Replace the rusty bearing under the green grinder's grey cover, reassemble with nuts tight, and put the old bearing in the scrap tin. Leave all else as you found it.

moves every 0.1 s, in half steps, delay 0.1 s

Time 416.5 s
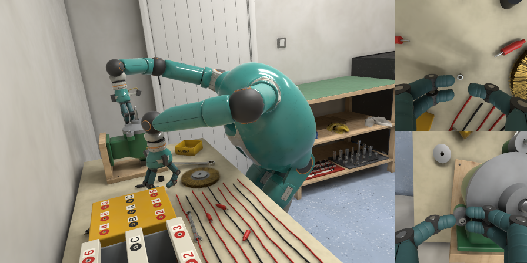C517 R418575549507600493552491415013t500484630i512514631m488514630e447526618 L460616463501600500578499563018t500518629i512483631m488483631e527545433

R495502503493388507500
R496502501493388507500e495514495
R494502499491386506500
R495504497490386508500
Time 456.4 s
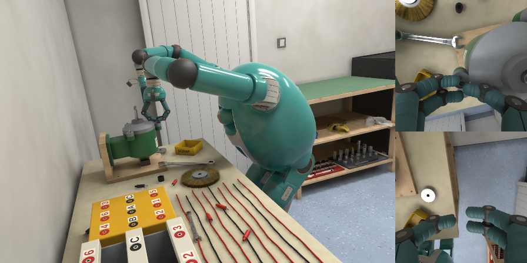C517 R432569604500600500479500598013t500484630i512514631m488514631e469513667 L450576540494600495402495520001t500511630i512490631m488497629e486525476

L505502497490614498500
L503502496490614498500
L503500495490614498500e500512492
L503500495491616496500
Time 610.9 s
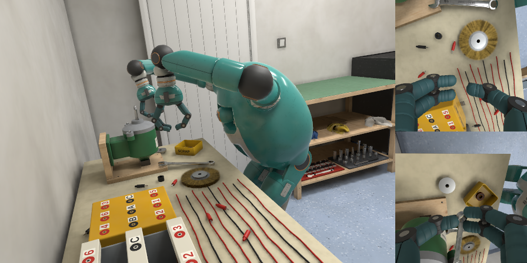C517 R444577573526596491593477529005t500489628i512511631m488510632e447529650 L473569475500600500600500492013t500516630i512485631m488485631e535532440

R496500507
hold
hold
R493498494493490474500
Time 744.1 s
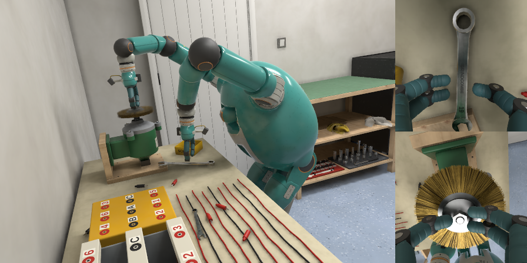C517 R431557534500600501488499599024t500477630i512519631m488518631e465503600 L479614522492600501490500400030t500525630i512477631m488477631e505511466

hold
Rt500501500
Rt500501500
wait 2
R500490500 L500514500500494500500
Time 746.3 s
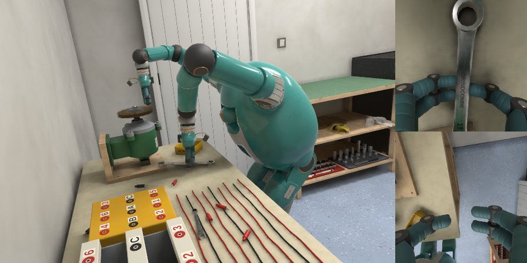C517 R432569604500600499482501598028t500477630i512522631m488522631e471513668 L478622523492600500494500400015t500518629i512486630m488486630e501515468

L500498498i500508497
L500488500
L500478500m500508496
L500482500
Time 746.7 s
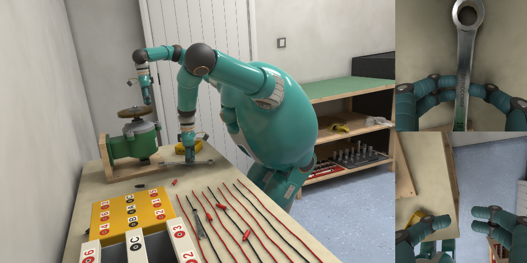C517 R432568604500600500482500598028t500477630i512522631m488522631e470513668 L478621522492600500494500400014t500518629i512487630m488486631e501515468

L500492500
hold
hold
L527486499
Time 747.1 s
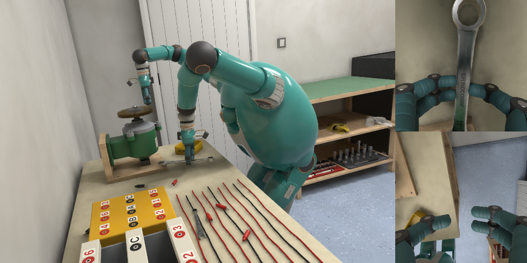C517 R432568604500600500482500598028t500477630i512522631m488522631e470513667 L478619522492600500494500400014t500518629i512487630m488486631e502513467

L551476498e525466499
L553480501500502500500e524418554
L537486499e524390603
L527486497e529402608
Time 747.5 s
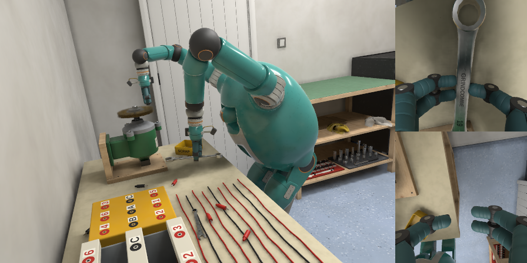C517 R432568604500600500482500598028t500477630i512522631m488522631e470513667 L488615522492600500493500400014t500518629i512487630m488486631e507498478

L526486495e529432586
L519468498e536458524
L505430507e553486440
L492402517e560508400
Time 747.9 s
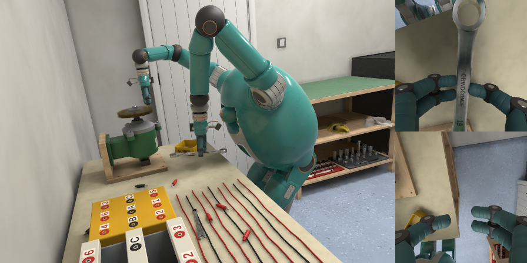C517 R432568604500600500482500598028t500477630i512522631m488522631e470513667 L491606523492600500494500400014t500518629i512487630m488486631e516488482

L489392522502502500500e552514415
L488392526e540510443
L486392530502502498500e528508463
L486394530502504498500e514512474
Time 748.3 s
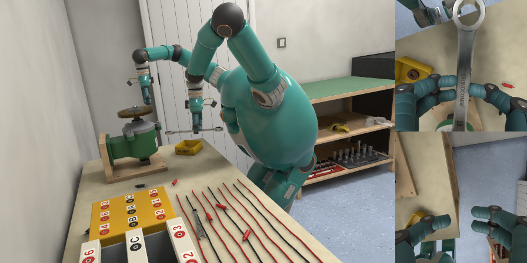C517 R432568604500600500482500598028t500477630i512522631m488522631e470513667 L489586527492600502493501400014t500518629i512487630m488486631e524490470

L484394527e500514480
L484394527502502500500e488516487
L486394530e480514498
L477416522e469518502
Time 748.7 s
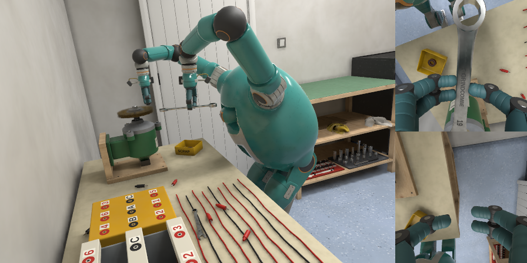C517 R432568604500600500482500598028t500477630i512522631m488522631e470513667 L486562534492600504491503400014t500518629i512487630m488486631e525493466

L460464506e459528502
L446504495
L444524493502500500500
L458522495
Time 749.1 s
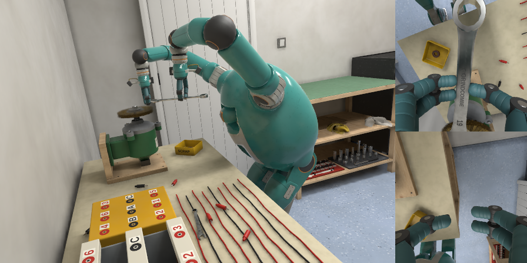C517 R432568604500600500482500598028t500477630i512522631m488522631e470513667 L476557535493600504491504401014t500518629i512487630m488486631e516499466

L480512496
L496502499
hold
hold
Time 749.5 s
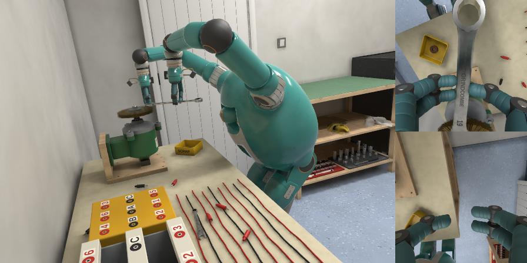C517 R432568604500600500482500598028t500477630i512522631m488522631e470513667 L473559534493600505491504401014t500518629i512487630m488486631e515500466

hold
L486500499
L472500496
L464500497
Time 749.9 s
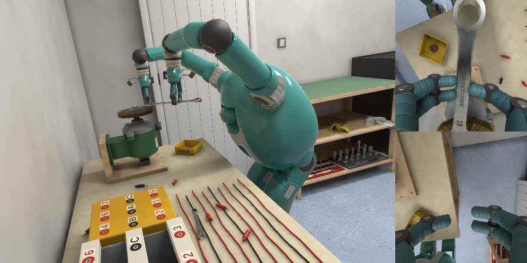C517 R432568604500600500482500598028t500477630i512522631m488522631e470513667 L471559534492600505491504401014t500518629i512487630m488486631e514500467

L466500497
L474500497
L482500496i500507497m500509494
L486500497
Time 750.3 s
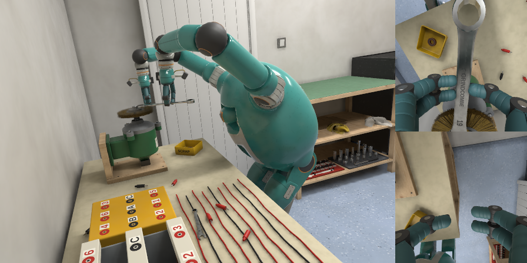C517 R432568604500600500482500598028t500477630i512522631m488522631e470513667 L465559533492600505491504401014t500518629i512487630m488486631e511502468

L486500497
L484500497
L486500497
L492500498
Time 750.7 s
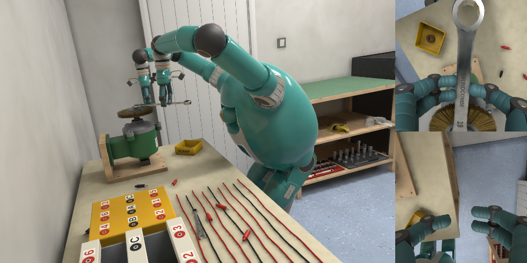C517 R432568604500600500482500598028t500477630i512522631m488522631e470513667 L461559533492600505490504401014t500518629i512487630m488487630e510502469

hold
hold
hold
L492498500t500487494i500510495m500511494
L484498497t500485492i500512494m500513492
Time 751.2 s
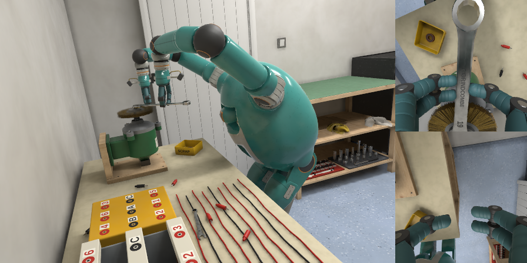C517 R432568604500600500482500598028t500477630i512522631m488522631e470513667 L460559532492600505490504401014t500518629i512487630m488487630e509503469

L488500487500510500500t500484491i500513493m500514492
L494500478500522500500
L493498474500526500500
L491498474500526500500
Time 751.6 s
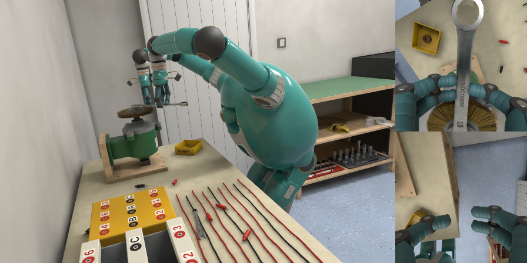C517 R432568604500600500482500598028t500477630i512522631m488522631e470513667 L459559528493600505478504402013t500518629i512487630m488487630e509505467

L491498476500526500500
L491498476500528500500
L489500475500528500500
L487500475500526502500
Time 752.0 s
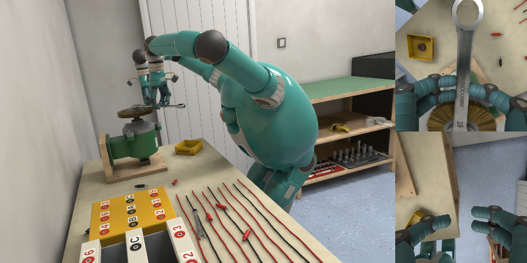C517 R432568604500600500482500598028t500477630i512522631m488522631e470513667 L457559523495600507459504409013t500517629i512487630m488487630e510508463

L484498476500526502500
L483498476500528500500
L481500476500528500500
L481500476500526500500e499506496
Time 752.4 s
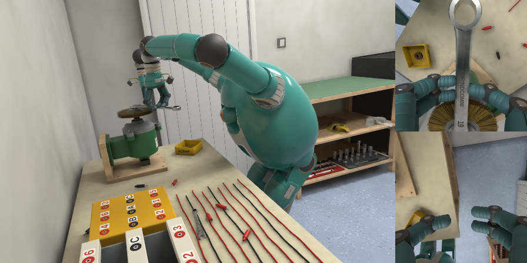C517 R432568604500600500482500598028t500477630i512522631m488522631e470513667 L455559519496600507442504419013t500517629i512486630m488487630e510510461

L478498477500526500500e498504498
L478498479500526500500
L483502484500516502500
L488502491500506502500
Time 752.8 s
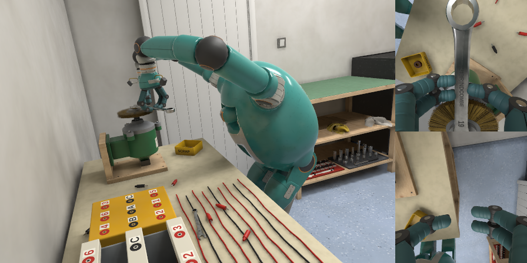C517 R432568604500600500482500598028t500477630i512522631m488522631e471513667 L453559515497600508429504429013t500516629i512486631m488486631e509511461

hold
hold
L489500494500504500500
L486500491500508500500
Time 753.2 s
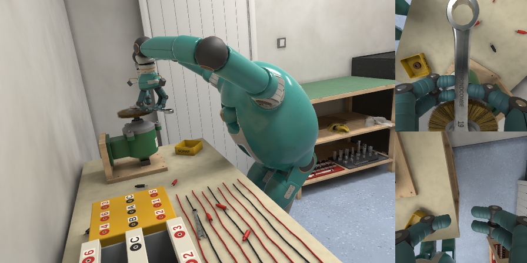C517 R432568604500600500482500598028t500477630i512522631m488522631e470513667 L452559515497600508428503431013t500516629i512486631m488486631e509512461

L488500491500508500500t500486492i500516492m500515491
hold
hold
L489500494500504500500
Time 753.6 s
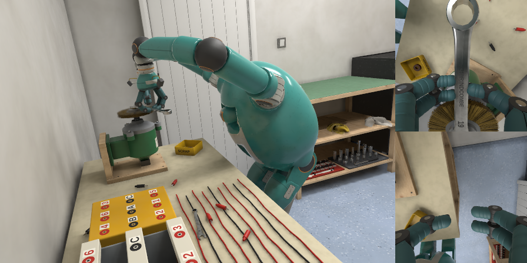C517 R432568604500600500482500598028t500477630i512522631m488522631e470513667 L452559514498600508426503433013t500516629i512486631m488486631e509512461

L486500491500508500500
hold
L491500496502504500500
hold
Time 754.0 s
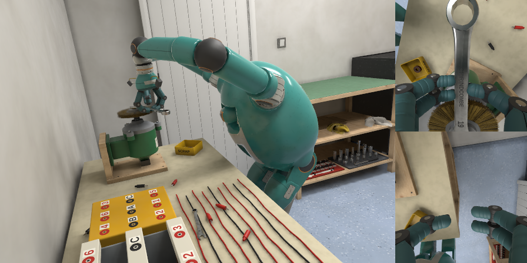C517 R432568604500600500482500598028t500477630i512522631m488522631e470513667 L451559513498600508423504436013t500516629i512485631m488486631e508513461

hold
L487500493500504502500
L484500490500508502500
L486500491500506500500
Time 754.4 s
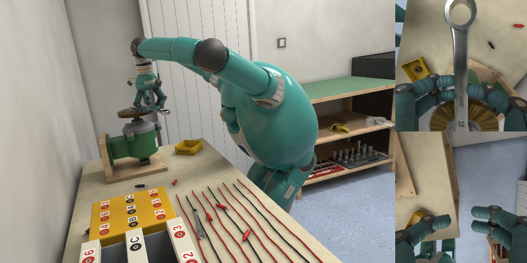C517 R432568604500600500482500598028t500477630i512522631m488522631e470513667 L451559513498600508422504438013t500516629i512485631m488486631e508513461

Lt500488493i500518490m500516490
hold
Lt500487491i500517492m500515492
hold
L492500498500492502500
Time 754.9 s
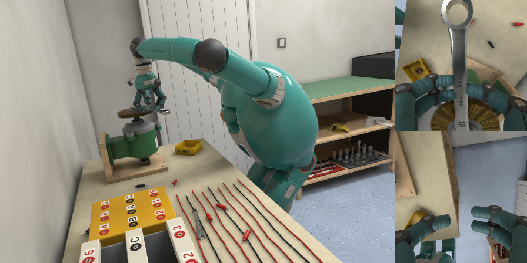C517 R432568604500600500482500598028t500477630i512522631m488522631e470513667 L451559513498600508421504439013t500515629i512484631m488485631e508513461

L499500504500484502500
L504500509500480500500
L508500512500480500500
L506498511500488500500
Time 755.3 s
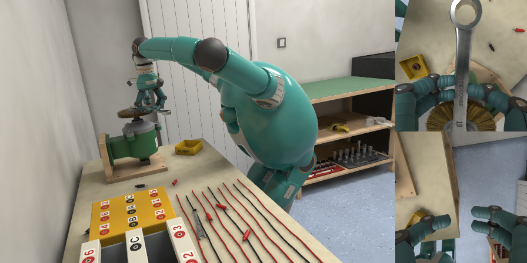C517 R432568604500600500482500598028t500477630i512522631m488522631e470513667 L451560514497600508428503430013t500516629i512486631m488485631e509512461

L503498507
hold
Lt500485491i500514493
hold
L504498499
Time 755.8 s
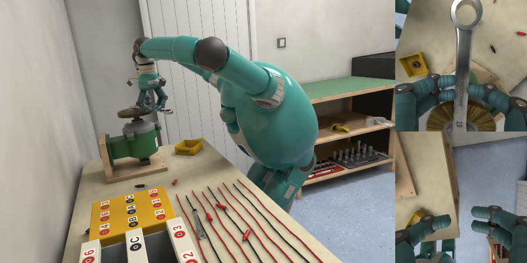C517 R432568604500600500482500598028t500477630i512522631m488522631e470513667 L452560515497600507430503428013t500516629i512486631m488486631e509512461

L509498498
L509498498
hold
hold
L508500502500494500500
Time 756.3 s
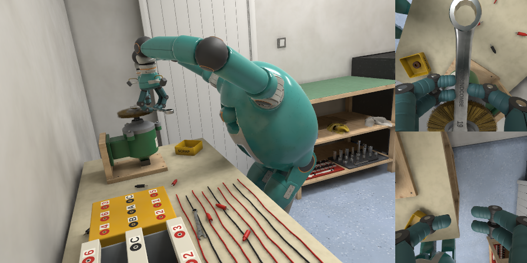C517 R431568604500600500482500598028t500477630i512522631m488522631e470513667 L453559515497600508431503428013t500516629i512486631m488486631e510512460

L509500504500492500500
L503498495500504500500
L497498487500516500500
L500500492500508500500
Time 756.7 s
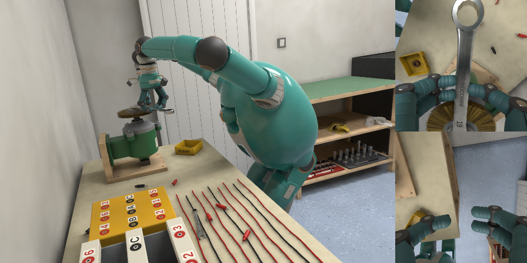C517 R432568604500600500482500598028t500477630i512522631m488522631e470513667 L453559514497600507430503429013t500517629i512487631m488486631e510512460

L504500503500496500500
L505498505500492500500
hold
hold
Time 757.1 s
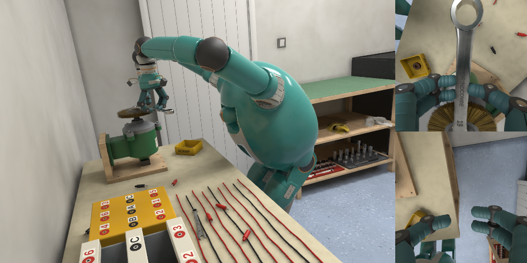C517 R432568604500600500482500598028t500477630i512522631m488522631e470513667 L453559514497600508430503428013t500517629i512487631m488486631e510512460

L500500500
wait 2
L505498497t500486491i500511494m500513493
L514498493t500488492i500510495m500512494
L530496484t500489493i500509496m500511494
